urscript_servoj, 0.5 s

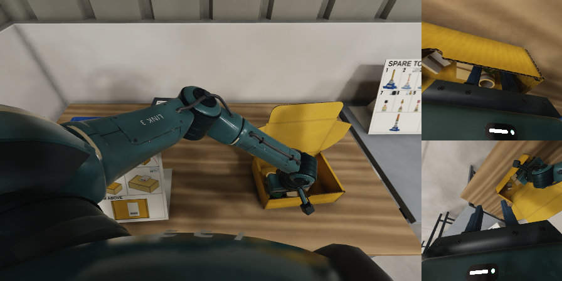R joints 102 60 -92 125 -91 81 -112, 414 -196 346, 25 12 -96, 2 99 13, 40. L joints 71 4 -114 65 67 -64 113, 493 33 24, 18 15 -97, -63 78 0, 38. Torso joints 497. Base. Head 32 48. Camera 96 42 643, 57 36 -74, 53 -85 0
servoj([1.7738, 1.0414, -1.6082, 2.1865, -1.5931, 1.4057, -1.9476]) # right
rq_move(162) # right
servoj([1.2309, 0.0707, -1.9890, 1.1398, 1.1638, -1.1254, 1.9776]) # left
rq_move(167) # left
set_torso([0.497])
set_base([0.000, 0.000, 0.0000])
set_head([0.5586, 0.8361])

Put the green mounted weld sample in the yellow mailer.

servoj([1.2279, 0.0692, -1.9887, 1.1343, 1.1632, -1.1236, 1.9749]) # left
rq_move(132) # left
set_base([0.000, 0.000, 0.0002])
set_head([0.5572, 0.8360])
